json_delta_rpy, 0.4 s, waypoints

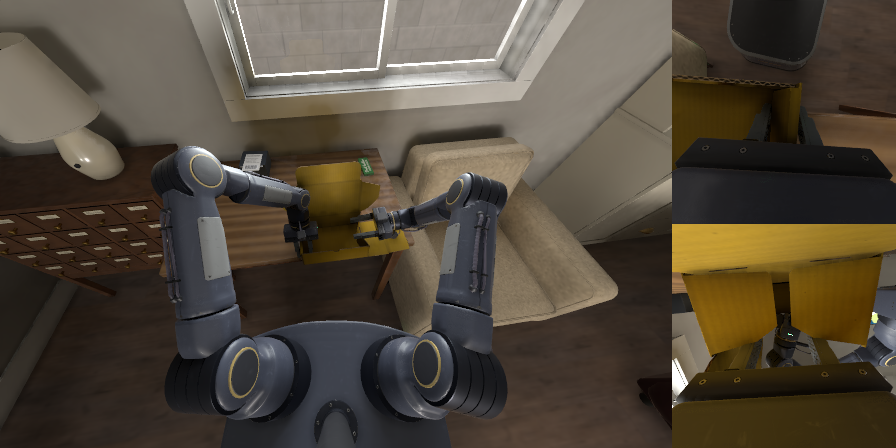R 500 -70 840, -12 98 -14, -99 -13 -1, 60. L 430 112 783, -34 -5 -94, -13 99 0, 33. Base. Head 0 54. Camera 45 -1 1504, 58 0 -81, 0 -100 0

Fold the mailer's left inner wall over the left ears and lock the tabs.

{"right": {"position": {"x": -2.1, "y": -0.7, "z": -5.7}, "rotation": {"roll": -0.4, "pitch": 0.3, "yaw": 0.3}, "grip": 0.55}, "left": {"position": {"x": -2.8, "y": 3.3, "z": -5.5}, "rotation": {"roll": 0.0, "pitch": 2.0, "yaw": 0.2}, "grip": 0.00}, "base": {"forward": -0.1, "left": 0.1, "turn_left": 0.0}}
